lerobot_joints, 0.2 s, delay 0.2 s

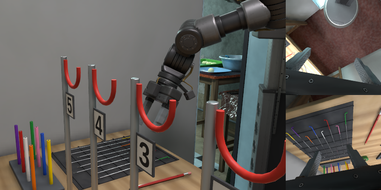R joints 79 -18 112 113 44 -40 -126, 481 -497 896, 36 -35 -86, 70 71 0, 65. L joints 126 -8 -87 119 -70 29 -137, 315 -51 1193, 0 0 -100, 0 100 0, 110. Torso joints 824. Camera 1276 -337 1182, -95 -21 -24, -22 98 2
{"right_j1.pos": 79.4, "right_j2.pos": -17.6, "right_j3.pos": 112.3, "right_j4.pos": 112.5, "right_j5.pos": 44.2, "right_j6.pos": -40.2, "right_j7.pos": -125.7, "right_grip.pos": 59, "left_j1.pos": 125.5, "left_j2.pos": -7.7, "left_j3.pos": -86.9, "left_j4.pos": 118.8, "left_j5.pos": -69.8, "left_j6.pos": 28.8, "left_j7.pos": -137.4, "left_grip.pos": 100, "t1.pos": 824.3}

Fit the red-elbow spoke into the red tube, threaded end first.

{"right_j1.pos": 77.7, "right_j2.pos": -12.7, "right_j3.pos": 112.5, "right_j4.pos": 101.5, "right_j5.pos": 40.5, "right_j6.pos": -35.7, "right_j7.pos": -120.9, "right_grip.pos": 28, "left_j1.pos": 125.5, "left_j2.pos": -7.7, "left_j3.pos": -87.0, "left_j4.pos": 118.7, "left_j5.pos": -69.8, "left_j6.pos": 28.8, "left_j7.pos": -137.4, "left_grip.pos": 100, "t1.pos": 824.7}
